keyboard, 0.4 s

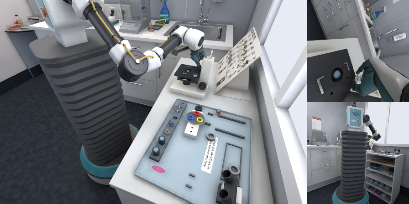R 244 427 815, 43 90 -1, -1 1 100, 16, tips 15 25 124, 15 69 125, 6 43 74, -10 40 65, -22 39 60. Base. Camera 1382, -2 65 76, 100 3 0

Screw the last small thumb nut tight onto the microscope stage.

> w1 q2 x1
